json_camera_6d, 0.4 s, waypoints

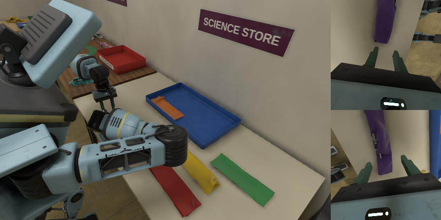R -196 131 871, 24 42 88, 75 -66 10, 80. L -304 2 997, 7 87 49, -84 31 -44, 40. Base. Camera 714, 2 -79 -62
{"right": {"position": [-0.196, 0.131, 0.871], "rotation": [-0.618, -0.629, 0.472, 0.748, -0.656, 0.104], "gripper": 0.080}, "left": {"position": [-0.304, 0.002, 0.997], "rotation": [0.536, 0.379, -0.754, -0.841, 0.313, -0.441], "gripper": 0.040}, "base": [0.000, 0.000, 0.000]}

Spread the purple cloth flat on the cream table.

{"right": {"position": [-0.188, 0.134, 0.867], "rotation": [-0.560, -0.647, 0.518, 0.807, -0.566, 0.168], "gripper": 0.080}, "left": {"position": [-0.300, 0.007, 0.998], "rotation": [0.544, 0.392, -0.742, -0.836, 0.320, -0.445], "gripper": 0.054}, "base": [0.000, 0.000, 0.000]}
